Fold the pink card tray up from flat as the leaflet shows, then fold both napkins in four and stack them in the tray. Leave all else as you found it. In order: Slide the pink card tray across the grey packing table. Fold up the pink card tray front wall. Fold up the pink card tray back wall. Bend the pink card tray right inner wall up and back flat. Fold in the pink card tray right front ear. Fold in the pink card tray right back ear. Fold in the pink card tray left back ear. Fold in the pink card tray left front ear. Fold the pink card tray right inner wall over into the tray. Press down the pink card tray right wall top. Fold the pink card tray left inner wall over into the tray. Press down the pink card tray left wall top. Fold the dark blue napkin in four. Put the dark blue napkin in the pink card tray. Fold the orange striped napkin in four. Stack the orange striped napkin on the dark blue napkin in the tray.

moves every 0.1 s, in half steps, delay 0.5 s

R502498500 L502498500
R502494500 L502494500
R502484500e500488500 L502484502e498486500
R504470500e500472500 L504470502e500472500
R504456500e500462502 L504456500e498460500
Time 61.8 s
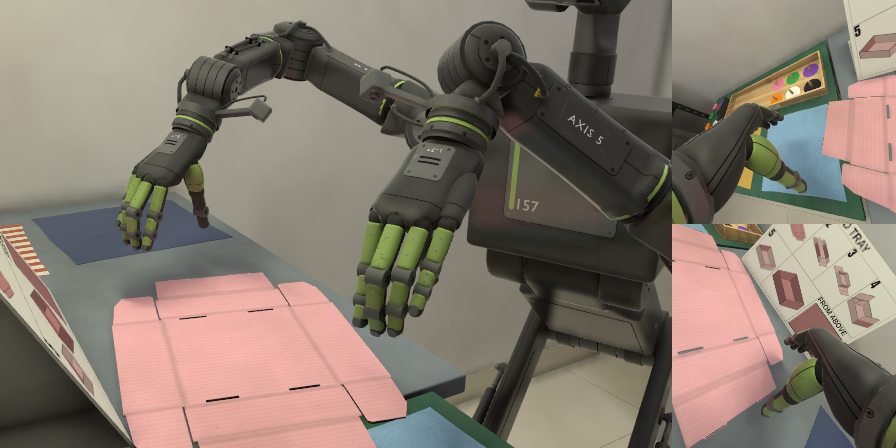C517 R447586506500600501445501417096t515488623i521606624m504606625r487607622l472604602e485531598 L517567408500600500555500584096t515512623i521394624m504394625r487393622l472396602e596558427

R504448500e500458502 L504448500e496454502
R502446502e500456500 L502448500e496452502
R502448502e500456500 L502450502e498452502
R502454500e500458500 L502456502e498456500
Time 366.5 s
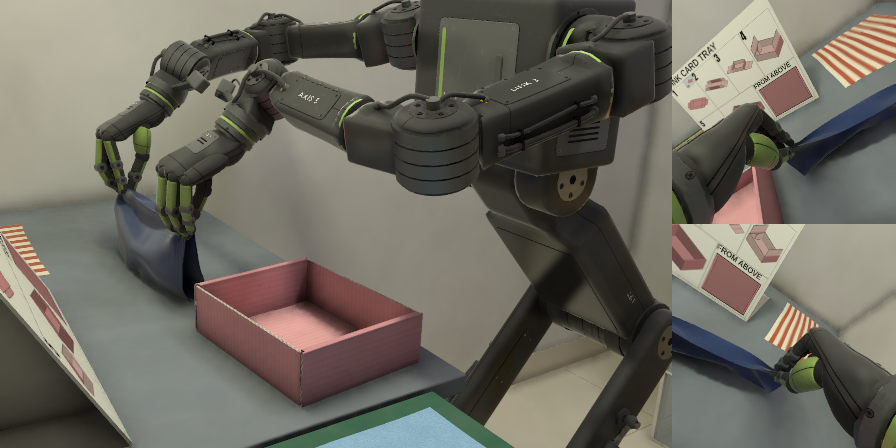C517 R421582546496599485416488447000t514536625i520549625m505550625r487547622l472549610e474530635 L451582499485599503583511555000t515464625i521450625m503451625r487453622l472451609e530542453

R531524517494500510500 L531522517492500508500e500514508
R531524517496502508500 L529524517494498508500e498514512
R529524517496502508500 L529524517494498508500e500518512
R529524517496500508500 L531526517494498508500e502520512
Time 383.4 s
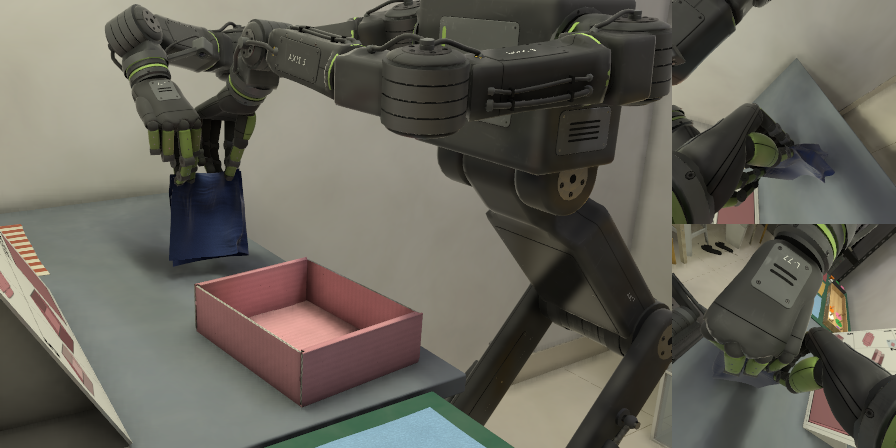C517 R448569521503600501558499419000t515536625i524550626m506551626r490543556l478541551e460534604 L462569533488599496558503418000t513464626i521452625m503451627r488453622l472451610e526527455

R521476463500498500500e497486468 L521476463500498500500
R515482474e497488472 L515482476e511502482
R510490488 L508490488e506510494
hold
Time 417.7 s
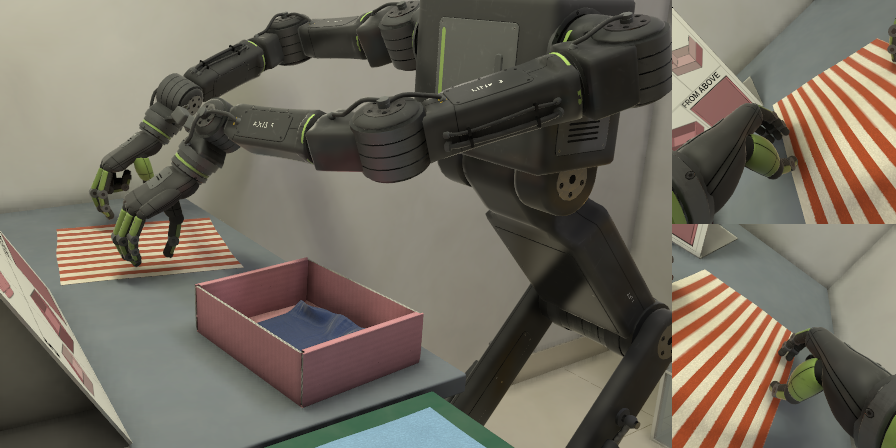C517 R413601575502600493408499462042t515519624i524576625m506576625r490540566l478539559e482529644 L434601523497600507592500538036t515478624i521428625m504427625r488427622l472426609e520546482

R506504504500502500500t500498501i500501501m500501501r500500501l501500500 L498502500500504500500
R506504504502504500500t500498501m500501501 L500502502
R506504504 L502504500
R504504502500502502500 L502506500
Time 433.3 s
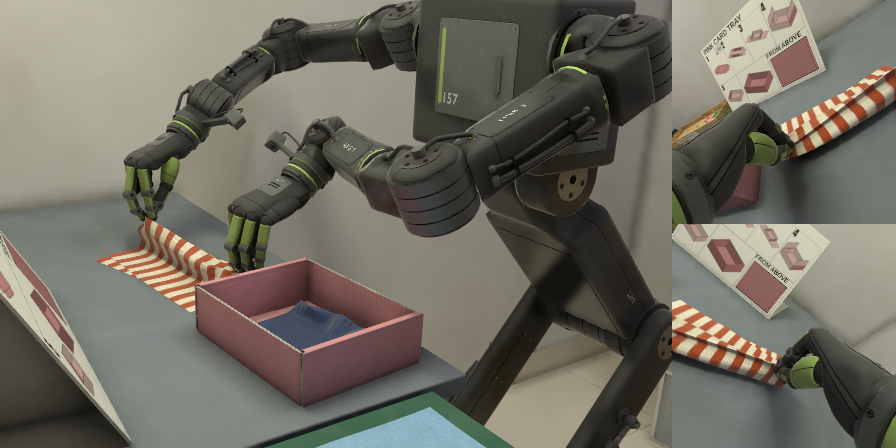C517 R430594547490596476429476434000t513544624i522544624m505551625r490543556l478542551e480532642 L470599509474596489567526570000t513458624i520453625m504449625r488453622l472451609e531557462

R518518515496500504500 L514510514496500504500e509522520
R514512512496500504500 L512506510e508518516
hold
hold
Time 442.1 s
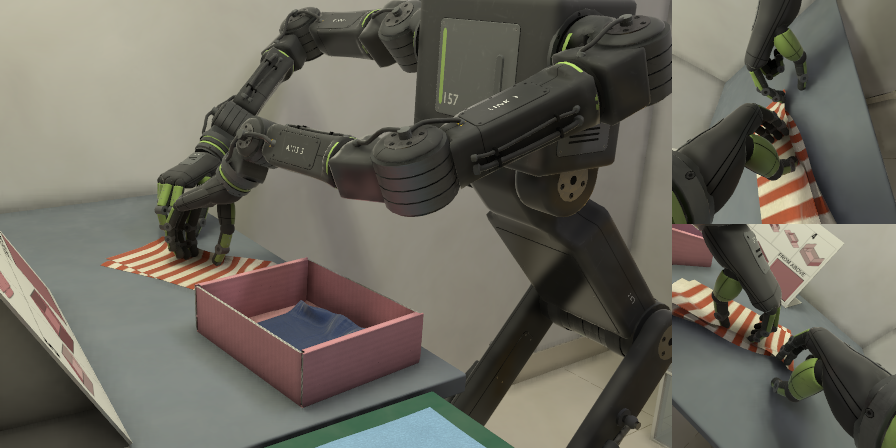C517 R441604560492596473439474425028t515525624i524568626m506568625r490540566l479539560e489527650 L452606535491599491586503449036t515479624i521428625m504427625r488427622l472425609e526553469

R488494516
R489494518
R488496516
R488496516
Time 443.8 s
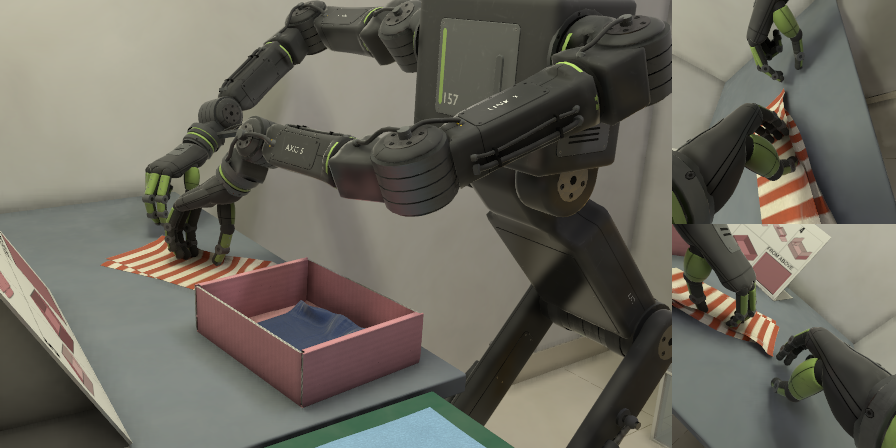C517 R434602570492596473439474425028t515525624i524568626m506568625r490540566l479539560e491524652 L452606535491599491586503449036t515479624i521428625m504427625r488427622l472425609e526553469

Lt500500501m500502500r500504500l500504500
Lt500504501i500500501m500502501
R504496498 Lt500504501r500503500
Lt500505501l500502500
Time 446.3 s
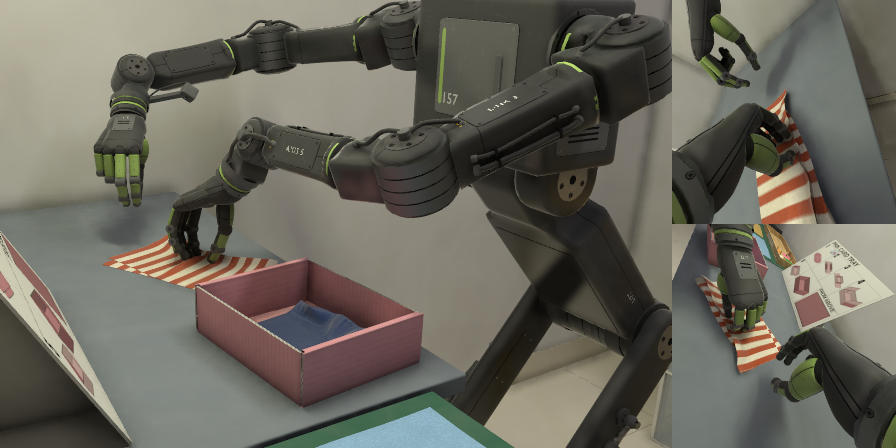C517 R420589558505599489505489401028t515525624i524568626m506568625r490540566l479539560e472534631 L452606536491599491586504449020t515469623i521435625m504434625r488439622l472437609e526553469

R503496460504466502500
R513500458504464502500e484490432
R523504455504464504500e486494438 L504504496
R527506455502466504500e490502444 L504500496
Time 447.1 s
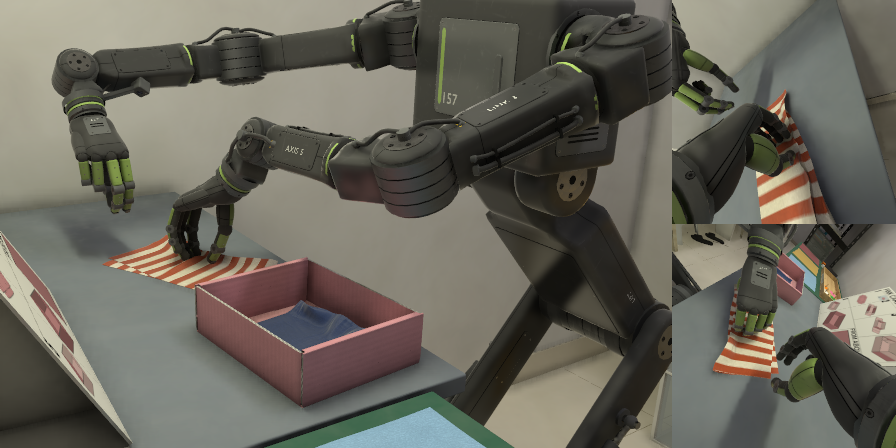C517 R417588542506600498556495417028t515525624i524568626m506568625r490540566l479539560e459535602 L452606536491599491586504449020t515469623i521435625m504434625r488439622l472437609e526553469

R541510467502482502500 L504488500t500506500i500493500m500494500r500492499l500490500
R547514477 L502488502e494488502
R551514478500498500500 L500488504r500491500l500491500
R551512478 L498488502r500494501
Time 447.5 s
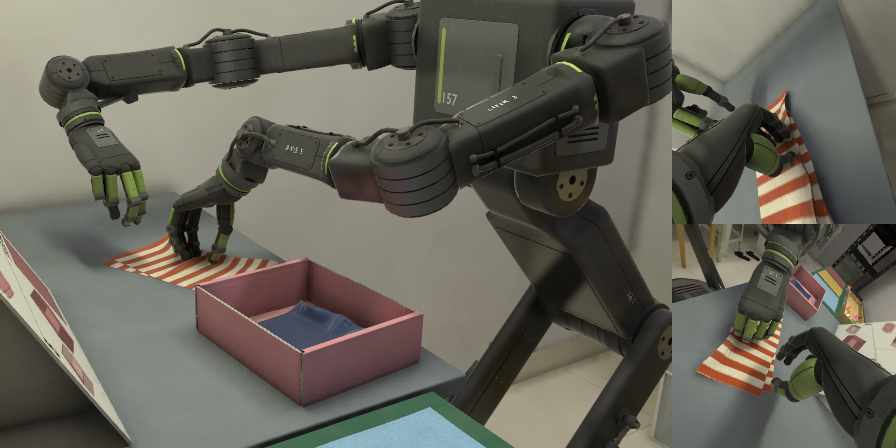C517 R423589532504600501576497435028t515525624i524568626m506568625r490540566l479539560e458535589 L452605535491599491586503449023t515472624i521434625m504434625r488439622l472437609e526553469

R551512478500498498500 L500492500
R547512479e502506508 L500496500r500498500
R537510481500498500500
R526504489
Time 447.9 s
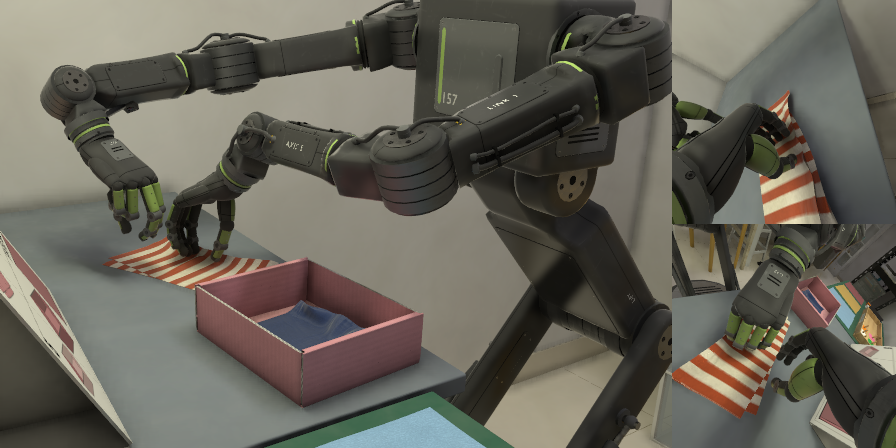C517 R430592525502600503585500447028t515525624i524568626m506568625r490540566l479539560e458537585 L452604535491599491586503449032t515477624i521429625m504429625r488433621l472429609e526551468

R514500496
hold
hold
hold
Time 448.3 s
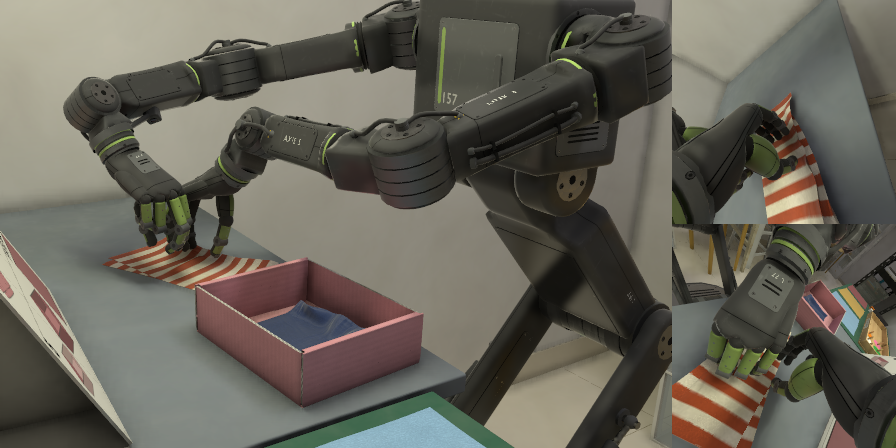C517 R441596520503600503586499449028t515525624i524568626m506568625r490540566l479539560e459540588 L451602536491599491586503449035t515478624i521427625m504428625r488427622l472426609e525550469

L504496500
R502498500
hold
hold
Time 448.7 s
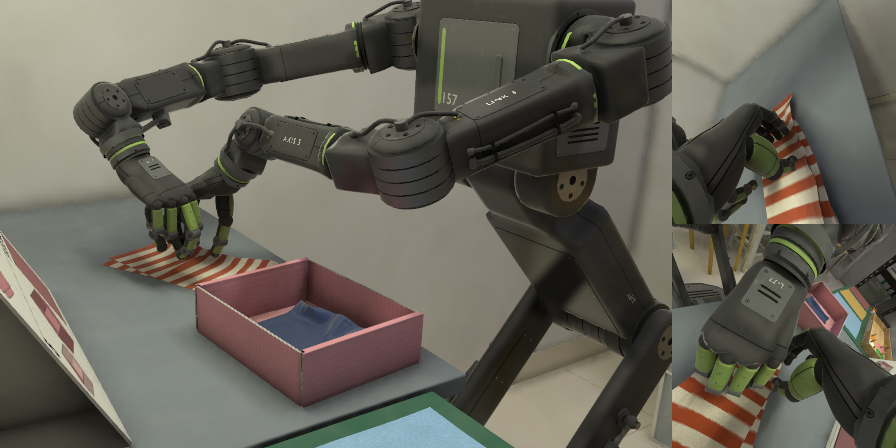C517 R444596519502600503586499449028t515525624i524568626m506568625r490540566l479539560e459540589 L451602536491599491586503449036t515478624i521427625m504428625r488427622l472426609e525550469

hold
Rt500498501i500504501m500501500
Rt500488502i499515502m500509502r500499509l501499503
Rt500475501i498526501m499523502r499508535l502497519
Rt500469498i497527498m498527501r495539553l498517543
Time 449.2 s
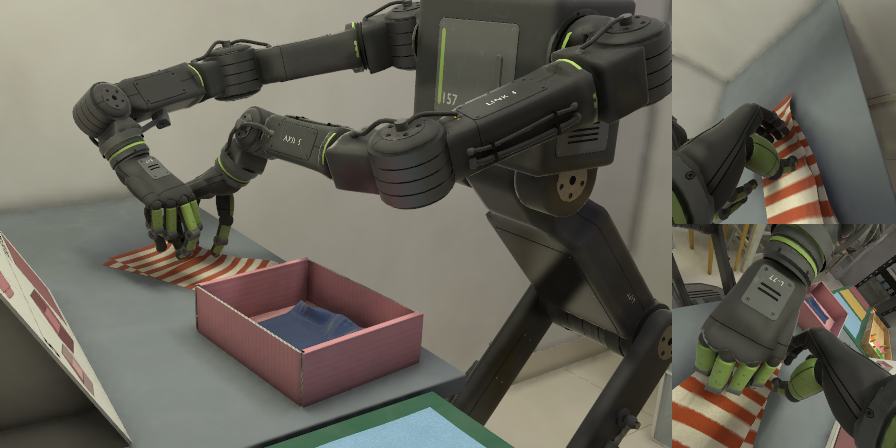C517 R444597519503600503586499449028t515525624i524568626m506568625r490540566l479539560e459540588 L451602536491599491586503449036t515478624i521427625m504428625r488427622l472426609e525550469

Rt500475497i498522496m498527498r498558543l493553542
Ri499512497r499551518l491560522
Rr501528502l495545499
Rr500515498l499519493
Rt500503501i500496501m500497500r500501498l501494502
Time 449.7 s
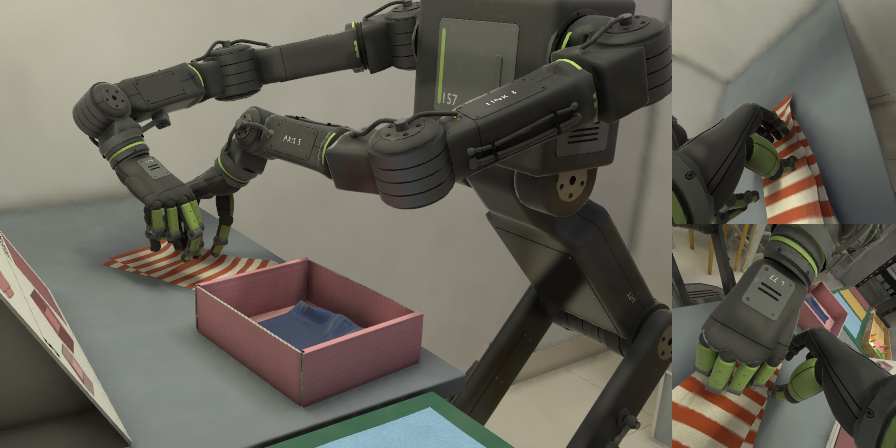C517 R444597519503600503586499449065t515507626i523589628m506584628r489541592l481536573e459540588 L451602536491599491586503449036t515478624i521427625m504428625r488427622l472426609e525550469

R502500500t500512501i500484501m500488500r500492499l501491504
R502502500t500511501i500484501m500488500r500490499l501490504
R504504500t500512500i500488500m500488500r500489500l500483502
R504504500t500511500i500488500m500488500r500488500
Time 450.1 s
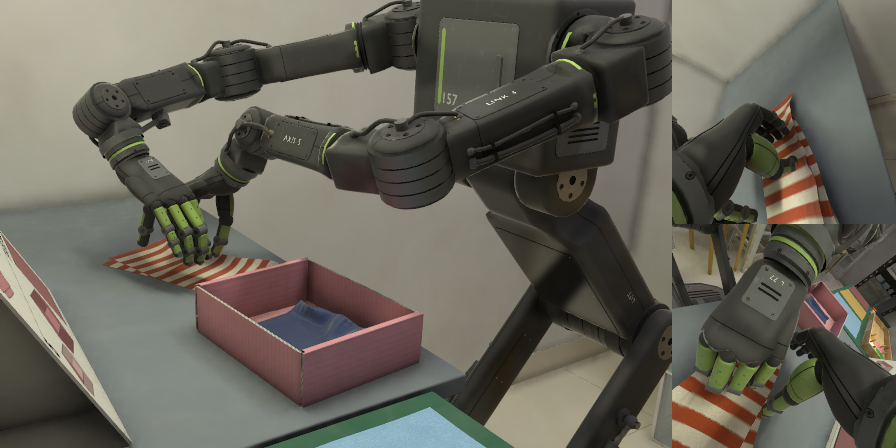C517 R444597519503600503586499449096t515488623i521606624m504605625r488601623l471599605e459540588 L451602536491599491586503449036t515478624i521427625m504428625r488427622l472426609e525550469

R502504500t500512500i500488500m500488500r500488500l500489500
R502504500t500512500i500488500m500488500r500488500
R502506500t500511500i500495500m500488500r500489500
R502506500t500510500i500495500m500495500r500495500
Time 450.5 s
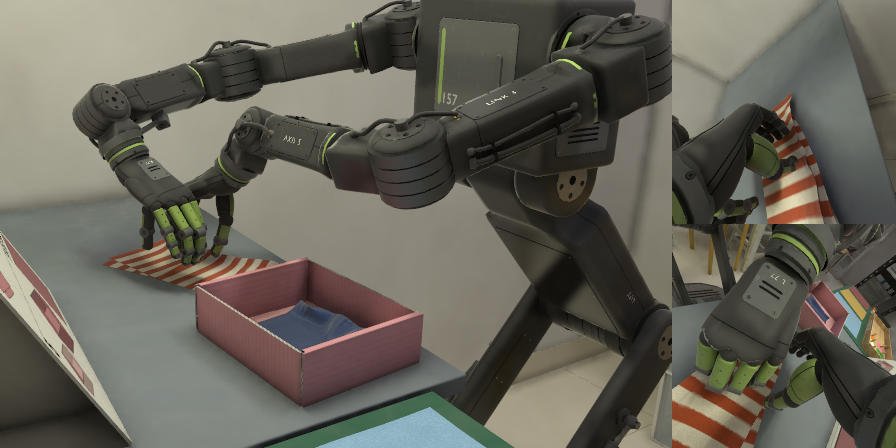C517 R444597519503600503586499449078t515499624i521590625m504594625r488594622l473590609e459540588 L451602536491599491586503449036t515478624i521427625m504428625r488427622l472426609e525550469

R504504500t500503500m500496500r500496500
R504504500t500503500
R502504500t500505499i500497499m500497499
R502504500t500502500i499500500m499499500
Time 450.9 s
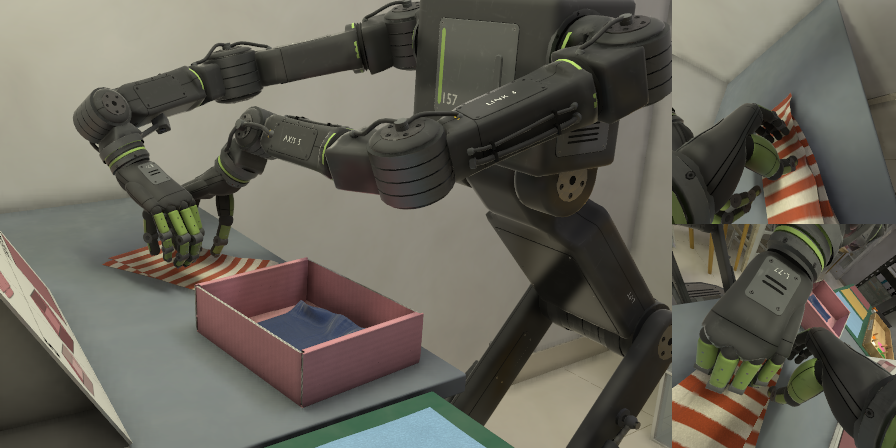C517 R444599519502600503586499449049t515513624i521576625m504579625r488579622l472575609e459541588 L451602536491599491586503449036t515478624i521427625m504428625r488427622l472426609e525550469

R504504500i500501500 L504500500
R504504498
R502504498 L502502500
R502504500 L502502498
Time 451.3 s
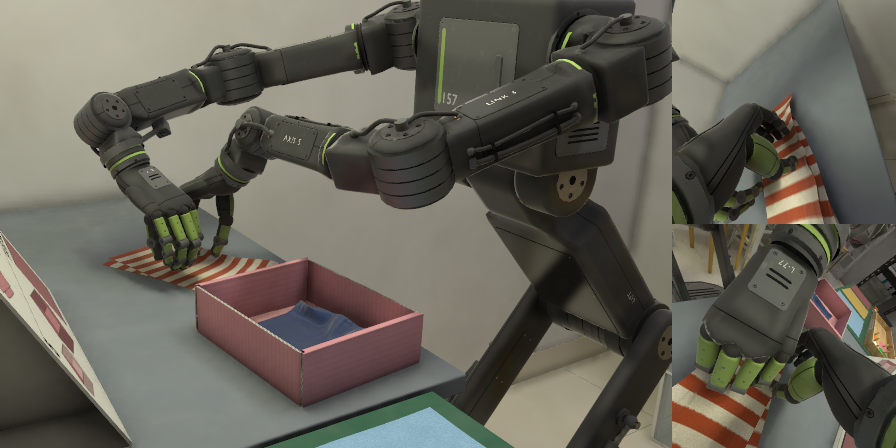C517 R444600519502600503586499449038t515520624i521572625m505573625r488573622l473575609e459542588 L451602536491599491586503449036t515478624i521427625m504428625r488427622l472426609e525550469

R504504500 L504502500
R502502500 L504502500
R502502500 L502502500
R502502500 L502502498
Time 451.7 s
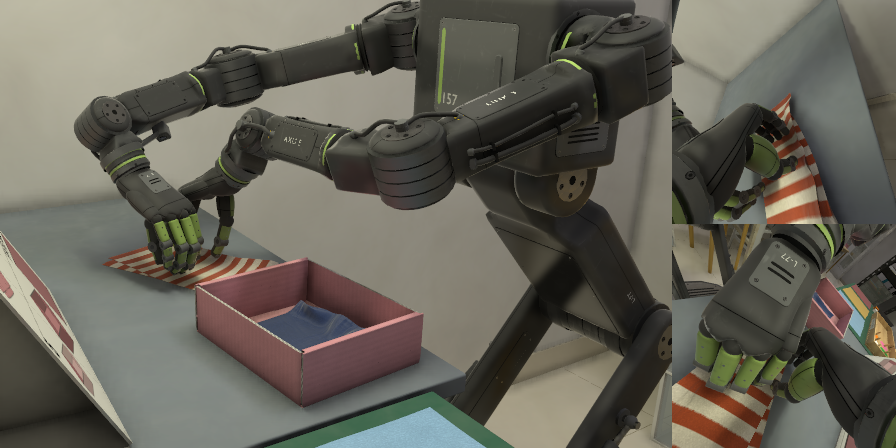C517 R444602519503600503586499449036t515521624i521573625m504572625r488573622l473575609e459543588 L451602536491599491586503449036t515478624i521427625m504428625r488427622l472426609e525551469

R502504500 L502502500
R502504500 L502502500
R504504500 L502502500
R504502500 L504502500
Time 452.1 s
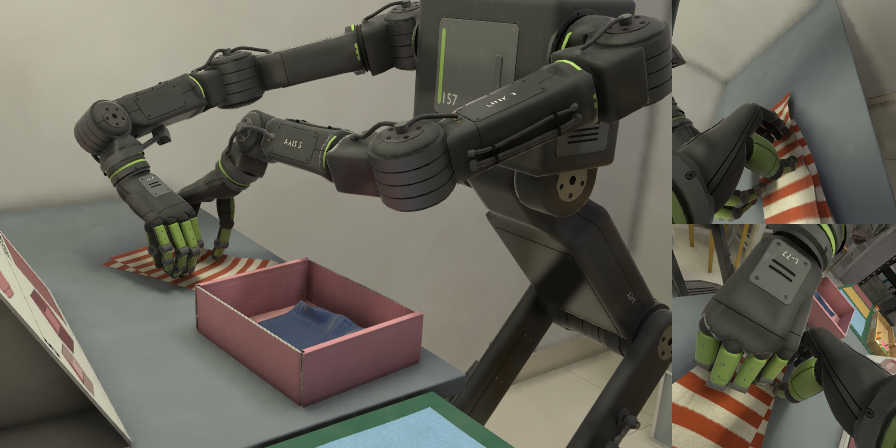C517 R444603519503600503586499449036t515521624i521573625m504572625r488573622l473575609e460543587 L451604536491599491586503449036t515478624i521427625m504428625r488427622l472426609e525551469

R502502500 L504502500
R502502500 L502502498
R502504500 L502502498
L504502500
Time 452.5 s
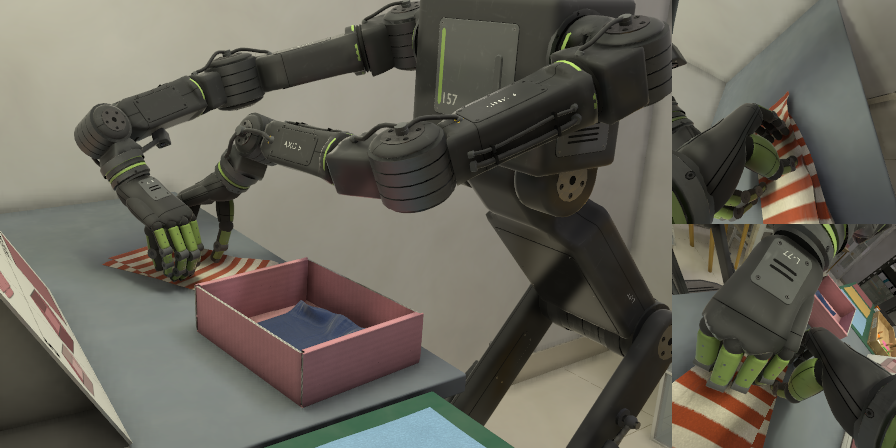C517 R444604519503600503586499449036t515521624i521573625m504572625r488573622l473575609e460544587 L451605536491599491586503449036t515478624i521427625m504428625r488427622l472426609e525552469

R504502500 L504504500
R504504500 L502506500t500501501
R502504500
Lt501501501
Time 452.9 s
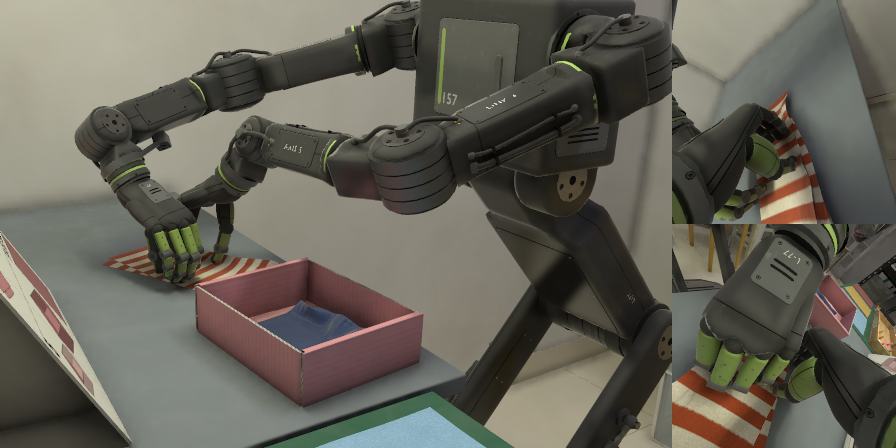C517 R444605519503600503586499449036t515521624i521573625m504572625r488573622l473575609e460544587 L451606536491599491586503449036t515478624i521427625m504428625r488427622l472426609e526552469

hold
hold
Rt500505500i500496500m500495500r500495500l500495500 Lt501495500i500504500m500505500r500505500l500505500
hold
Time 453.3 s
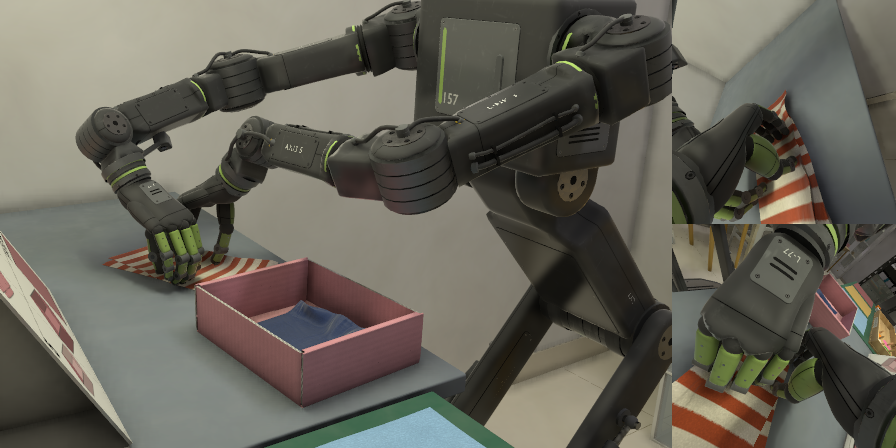C517 R444606519502600503586499449037t515521624i521573625m504572625r488573622l473575609e460544587 L451606536491599491586503449036t514478624i521427625m504428625r488427622l472426609e526552469

Ri500496500m500495500r500495500l500495500 Li500504500m500505500r500505500l500505500
Rt500505500i500496500m500495500r500495500l500495500 Lt501495500i500504500m500505500r500505500l500506500
Ri500496500m500495500r500495500l500495500 Lt501495500m500505500r500505500
Rt500505500i500496500m500495500r500495500l500495500 Lt501494500i500504500m500505500r500505500l500506500
Rt500505500i500496500m500495500r500495500l500495500 Lt501494500i500504500m500505500r500505500l500506500
Rt500505500i500496500m500495500r500495500l500495500 Lt501493499i500504500m500505500r500505500l500506500
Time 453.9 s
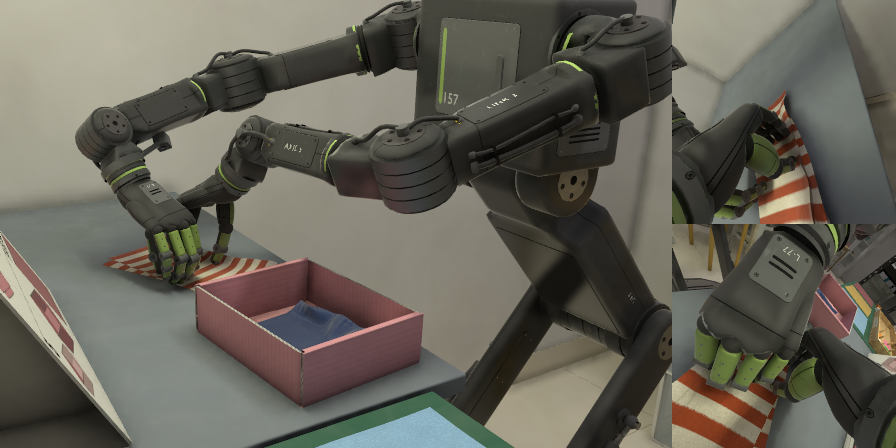C517 R444606519502600503586500449031t515524624i521570625m504569625r488569622l472571609e460544587 L451605536491599491586503449032t514478624i521430625m504431625r488431622l472429609e525552470

Rt500505500i500495500m500495500r500495500l500495500 Lt501493499i500504500m500505500r500505500l500506500
Rt500505500i500495500m500495500r500495500l500495500 Lt501493499i500504500m500505500r500505500l500506500
Rt500505500i500495500m500495500r500495500l500495500 Li500504500m500505500r500505500l500506500
Rt500506500i500495500m500494500r500495500l501494500 Lt501495500i500504500m500505500r500505500l501506500
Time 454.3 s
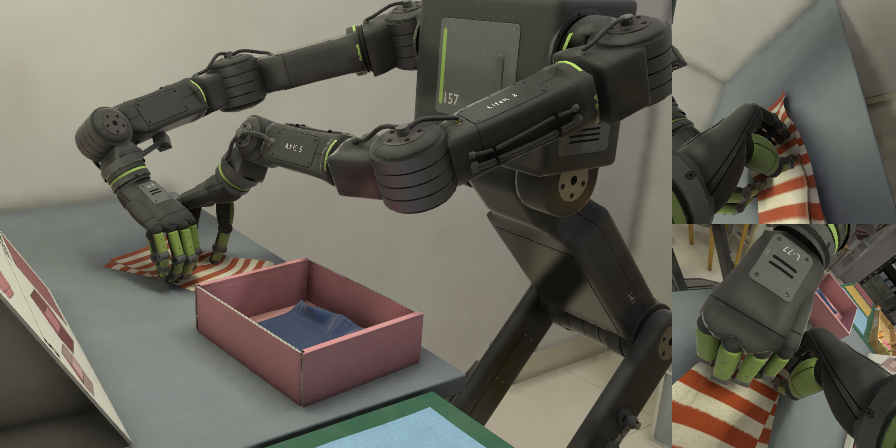C517 R444606519502600503586500449021t515527624i521565625m504563625r488563622l472565609e460544587 L451605536491599491586503449024t514475625i521435625m504437625r488437622l472436610e525552470

Rt500506500i500494500m500494500r500495500l501494500 Lt501495500i500505500m500505500r500506500l501506499
Rt500502499i500494499m501494499r500494500l500494500 Lt501494500i500505500m500506500r500506500
Ri500492499m501494499r500495500 Lt501493500i500505500m500506500r500505500
Ri500492499 Lt501493500i500505500
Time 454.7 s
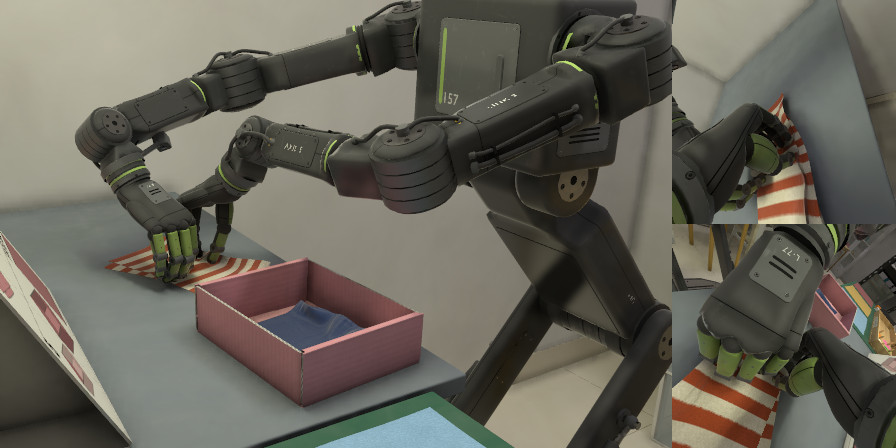C517 R444606519502600503586499449010t515533625i521559625m504557626r488557622l472559609e460544587 L451606536491599491586503449014t514470624i521439625m504444625r488443622l472444610e525552470

Ri499492498m500498499 Lt501492499i500506499
Rt500514496i499493497m500497498 Lt501491499i500506499
Rt502525492i498488495m500494497 Lt502490499i500506499
Rt503532487i498485493m501492496 Lt502491499i500503499
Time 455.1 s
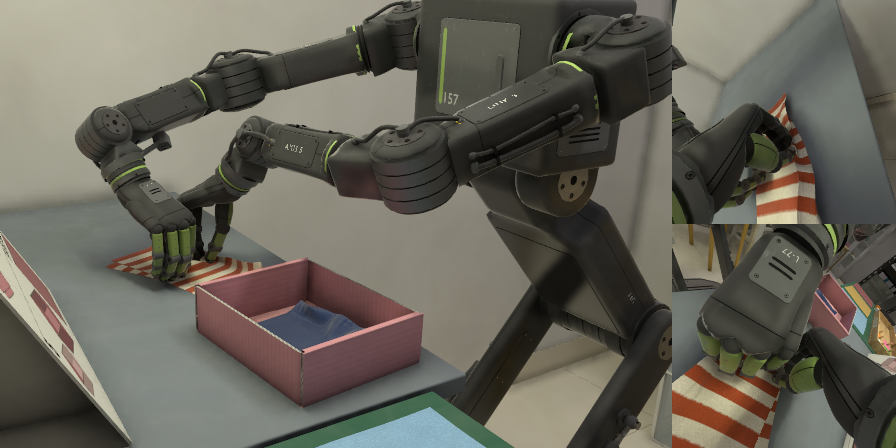C517 R444605519502600502586499449006t515533626i521556626m504552626r488550622l472551609e460544587 L451605536491599491586504449005t514467625i521444626m504449626r487450622l473451609e526552470

Rt503530487 Lt503485495i499506498m501505497
Lt504475490i498511496m501508495
Lt505466484i498516493m501511494
hold
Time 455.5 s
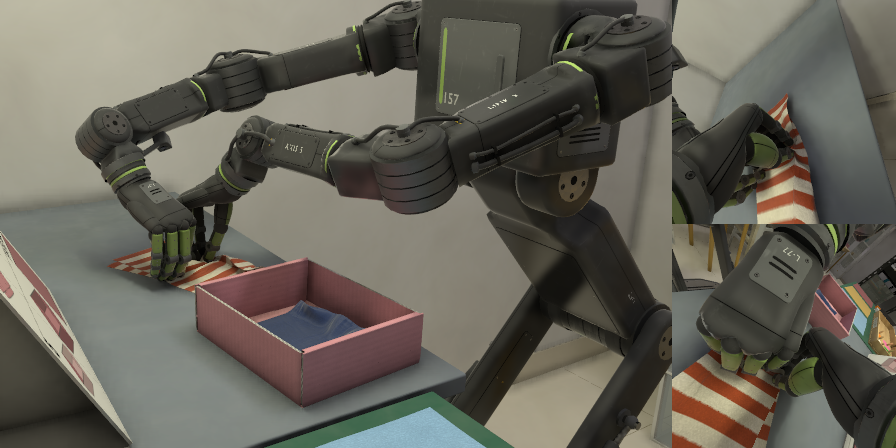C517 R444606519502600502586499449001t515533625i521550626m504549625r488547622l472549609e460545587 L451605536491599491586503449000t513464626i521450625m503451627r487453622l473451609e526552470

hold
hold
hold
hold
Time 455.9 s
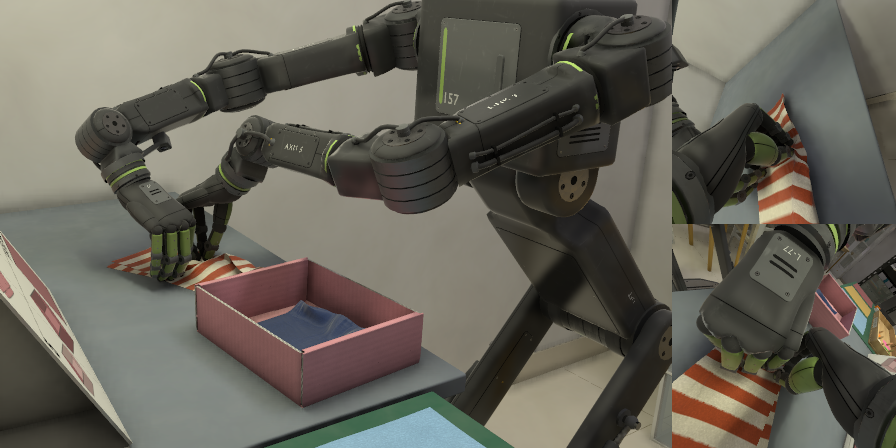C517 R444606519502600502586499449000t516537624i525550625m505549625r488547622l472549609e460545587 L451605536491599491586503449000t513462626i521450625m503451627r487453622l473451609e525552470

hold
hold
hold
L502506498
hold
hold
R502502500
hold
L502504498
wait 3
R502498502 L504500498
R502492502 L504496498
R502486500 L502488498
R502480498 L502482500
R504476500m500491495 L504478500t505476490i500513495m503507496
R504476500 L504476500t504483494i500508497m503505497
R502476500 L502476498
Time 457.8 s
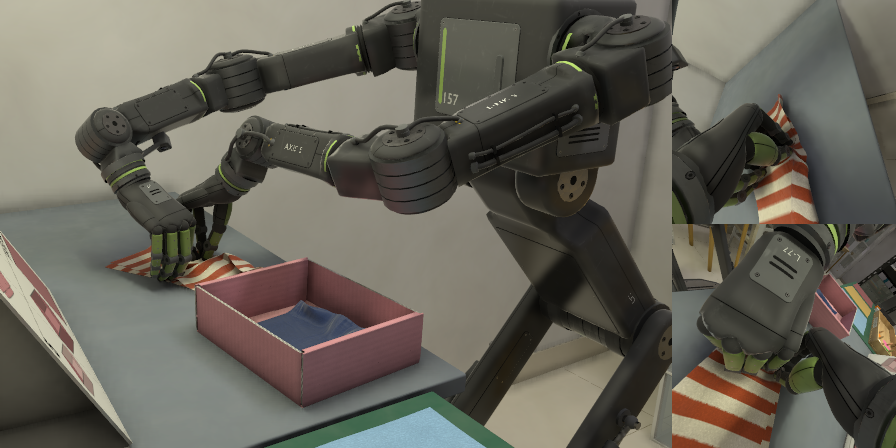C517 R444606519503600502586499449000t516538624i526549625m505549625r488547622l472549609e460545587 L451605536491599491586503449000t512461625i520450625m502452626r487453622l473451609e526552469

R502474500 L502474500i499508497
R502466500 L502466500
R504458498e496478504 L502458500
R504454500 L502456500
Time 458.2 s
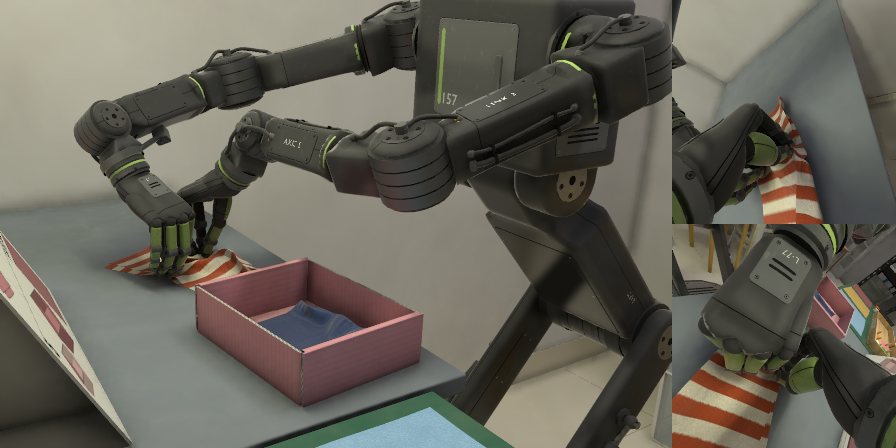C517 R444602519502600503586499449000t516538624i525549625m505549626r488547622l472549609e460543588 L451603536491599491586503449000t512460625i520450625m502452626r487453622l473451609e525551469

R502454500 L504456498e492470496
R502456500 L504456500e490458494
R504454498 L504456498e490452492
R506452496500502500500 L506454496500502500500e494458490
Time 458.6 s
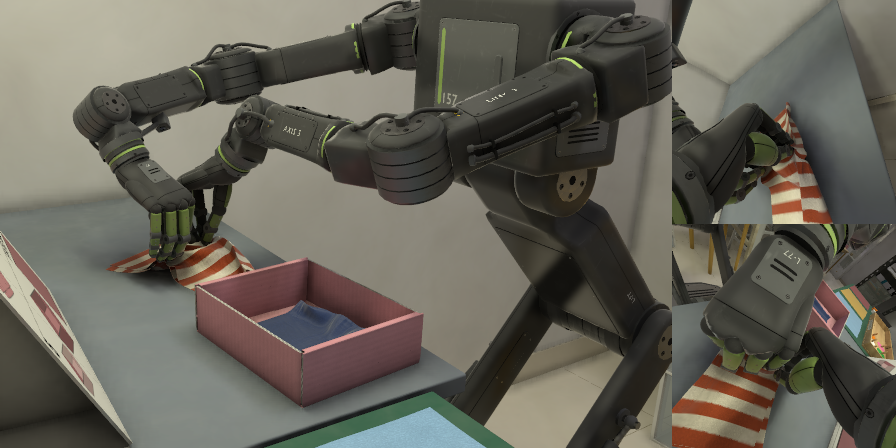C517 R444597519502600503586499449000t516538624i525549625m505549626r488547622l472549609e459541589 L451597536491599491586503449000t513460625i521450626m504451627r487453622l473451609e524548468

R506450494500504500500 L508450492500504500500
R506448492500506500500 L510446488500506500500e500458484
R508448490500508500500 L512448486500508500500e501448480
R510448488500508500500 L514450486500510500500e505456478
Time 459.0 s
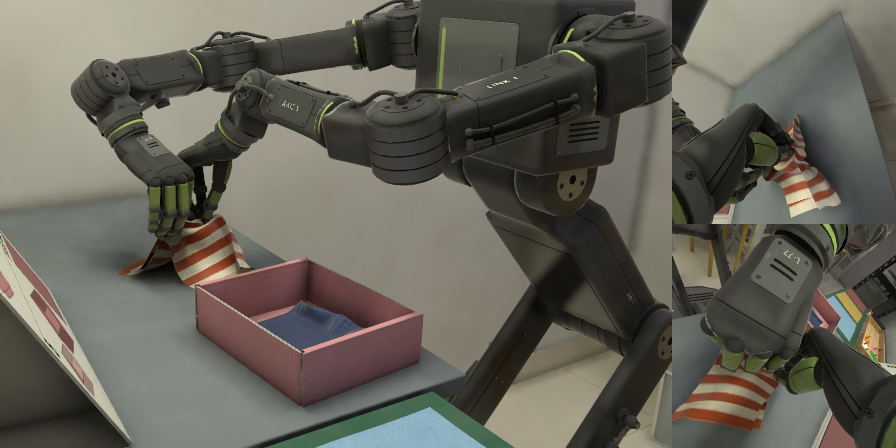C517 R444588519502600503586499449000t516538624i525549625m505549626r488547622l472549609e458536590 L451588536491599491586504449000t513460625i522450626m505451627r487453622l473451609e523542467

R512450484500510500500 L515452482500510498500e509464476
R515460476500516500500 L523458471500516500500e517474463
R519470467500522498500 L531470459500522500500e523486455
R521476463500524498500 L535478453502524500500
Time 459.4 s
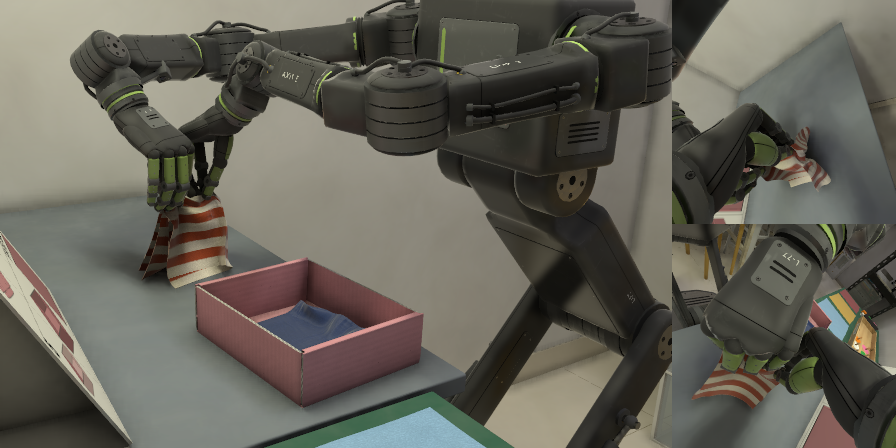C517 R444577518502600502585499447000t516538624i525549625m505549626r488547622l472549609e458532590 L452577534490599491585503447000t513460625i522450626m505451627r488453622l473451609e522533464

R523480463500522500500 L535482455502522500500
R525490467500516500500 L535490459500518498500
R525496469500512500500 L531496463500512498500
R525502469500512500500 L529500463500510500500
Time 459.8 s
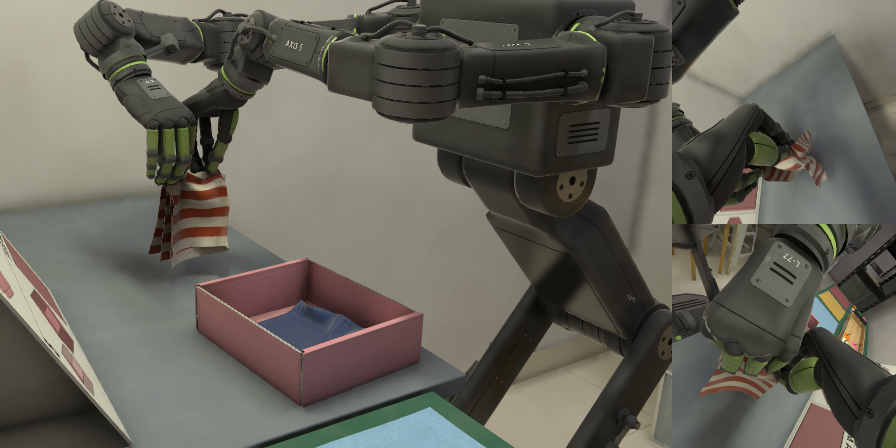C517 R446567514503600502580499439000t516538624i525549625m505549626r488547622l472549609e457528590 L456567530490599492579503439000t513460625i522450625m505451627r488453622l473451609e524524457

R525502469500510500500 L529502465500510500500
R519500473500508500500 L525502471500508500500
R515500482500506502500 L519500479500506500500
R510498492 L510498488
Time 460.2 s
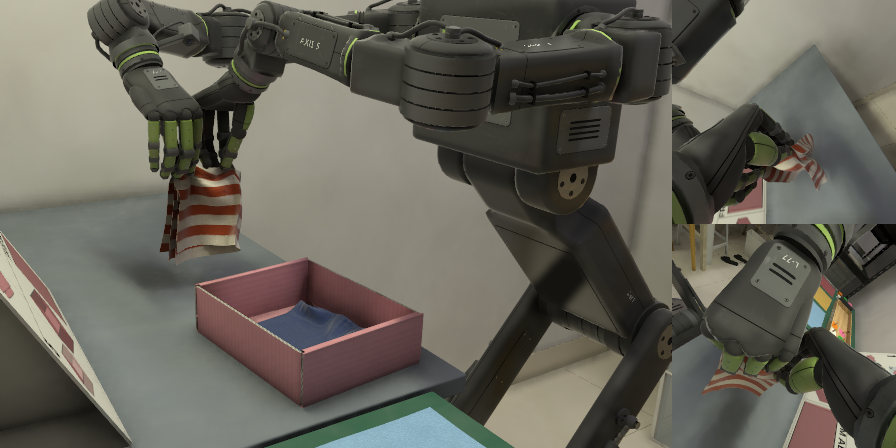C517 R451564506504600502569499428000t516538624i525549625m505549626r488547622l472549609e457526589 L463564521489599494569504427000t513461625i522450625m505451627r488453622l473451609e531524447

R504498498
hold
hold
hold
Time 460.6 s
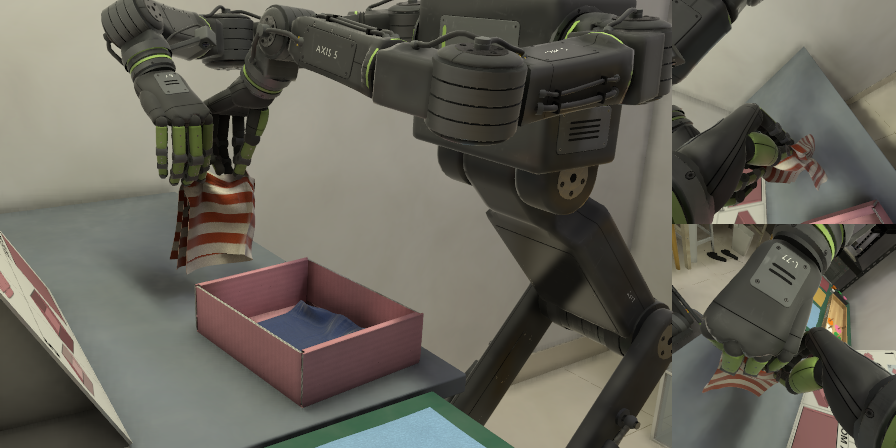C517 R455564500504600502563499423000t516538624i525549625m505549626r488547622l472549609e457527586 L468565514488599495563504423000t513461625i522450625m505451627r488453622l473451609e537526440

hold
hold
hold
hold
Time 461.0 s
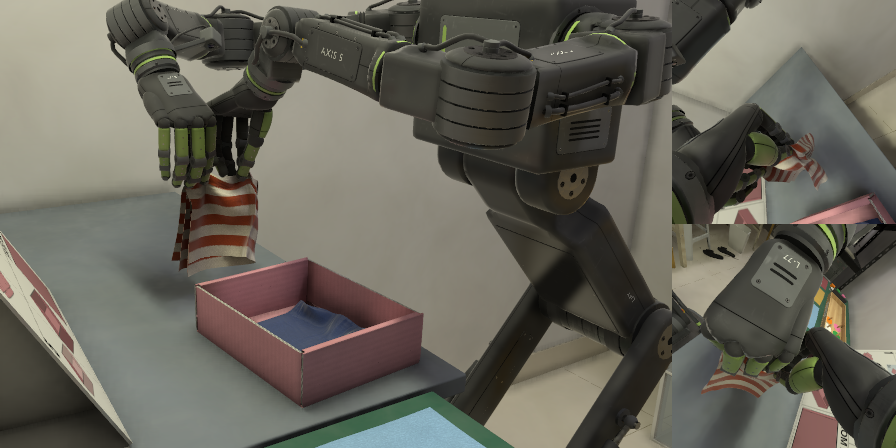C517 R456565499503600502562499422000t516538624i525549625m505549626r488547622l472549609e457527586 L469565512488599495562504422000t513461625i522450625m505450627r488453622l473451609e538526439

hold
R512498506 L512498506
R522498511 L522500511
R535498517 L534500515
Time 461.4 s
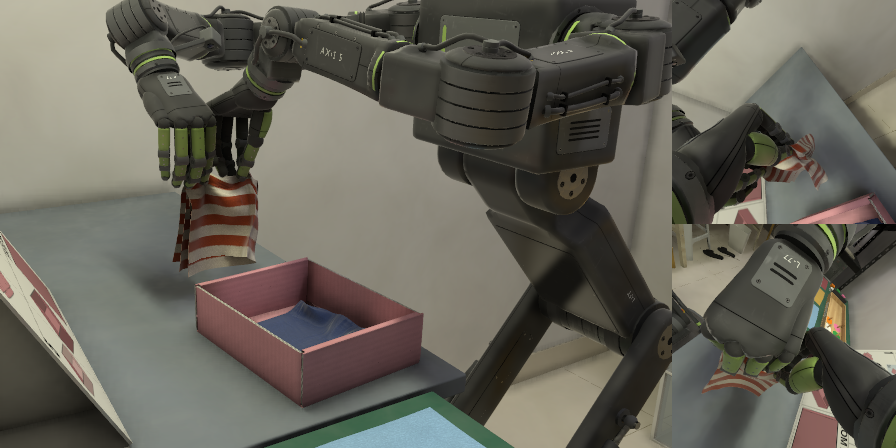C517 R456565499503600501562499422000t516538624i525549625m505549626r488547622l472549609e457527586 L469565512488599495562503422000t513461625i522450625m505450627r488453622l473451609e538526439

R541498521e501496528 L543498521e506490492
R545498523 L545498523e502490498
R545498523 L545500523
R545502521 L545502521
R543506517 L545506517
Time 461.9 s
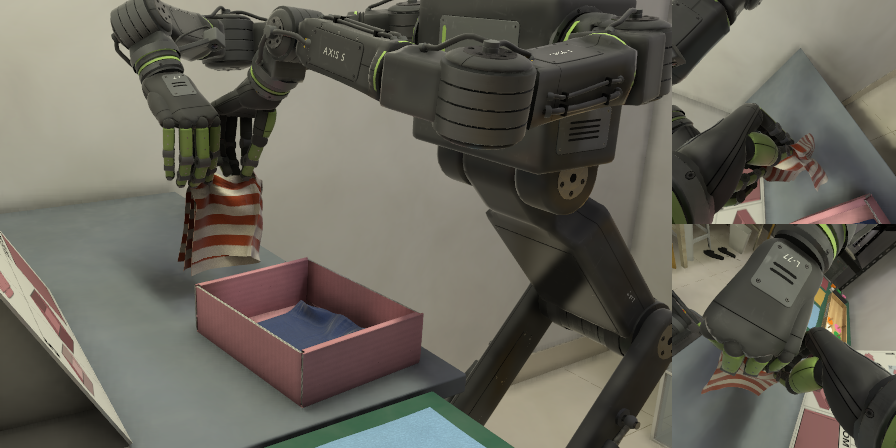C517 R458565500503600502562499422000t516538624i525549625m505549626r488547622l472549609e457527587 L471565513488599495562504422000t513461625i522450625m505450627r488453622l473451609e538526438

R542508513 L542508513
R544510507 L544510509500502498500
R544512507 L544512505
R542512505 L542512503500500500500
